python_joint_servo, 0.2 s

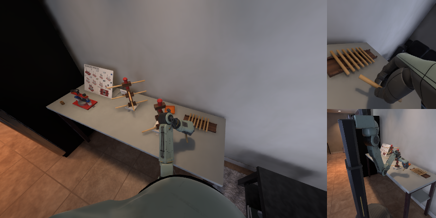R joints -24 13 112 -49 -110 71, 579 50 105, 18 -8 -98, 36 -92 14, 7, tips 19 38 149, 31 64 150, 9 65 150, -14 51 68. Torso joints 596. Base. Head 23 46. Camera 104 32 798, 64 27 -72, 39 -92 0
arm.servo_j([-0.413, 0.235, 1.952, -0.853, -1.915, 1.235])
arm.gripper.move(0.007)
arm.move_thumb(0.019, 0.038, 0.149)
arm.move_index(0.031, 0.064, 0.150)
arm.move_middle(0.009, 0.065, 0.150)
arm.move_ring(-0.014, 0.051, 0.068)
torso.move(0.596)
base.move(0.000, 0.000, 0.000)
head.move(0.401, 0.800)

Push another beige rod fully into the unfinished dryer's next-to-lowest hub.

arm.servo_j([-0.581, 0.159, 2.025, -0.947, -1.907, 1.208])
arm.gripper.move(0.000)
arm.move_thumb(0.021, 0.050, 0.145)
arm.move_index(0.030, 0.057, 0.147)
arm.move_middle(0.008, 0.059, 0.147)
